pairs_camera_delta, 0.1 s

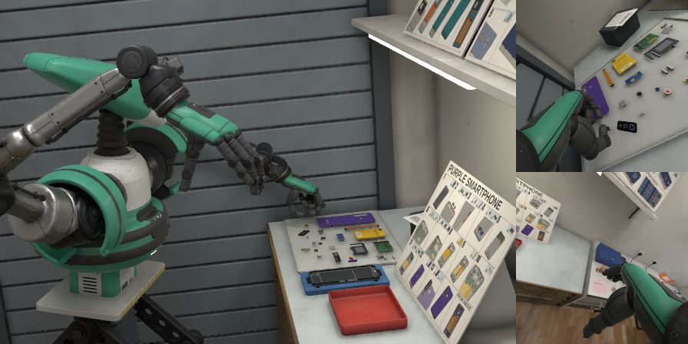R -56 18 1252, 9 96 27, 96 -1 -26, 96, tips 15 -12 123, 21 106 124, 4 106 125, -13 107 122, -28 104 102. L 139 130 2325, 10 96 26, -99 12 -6, 4, tips 18 -33 106, 18 -61 108, 7 -43 75, -10 -40 66, -21 -39 60. Base. Camera 1650, -9 -96 -27

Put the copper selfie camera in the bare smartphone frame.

R: position x=+0 y=+0 z=+0 | L: position x=-1 y=+4 z=+8 rotation rx=+0.1 ry=-3.1 rz=-0.5 grip=+1 thumb thumb_x=+0 thumb_y=+0 thumb_z=+0 index index_x=+1 index_y=+0 index_z=+0 middle middle_x=+0 middle_y=+0 middle_z=-1 ring ring_x=+0 ring_y=+0 ring_z=+0 little little_x=+1 little_y=+0 little_z=+0
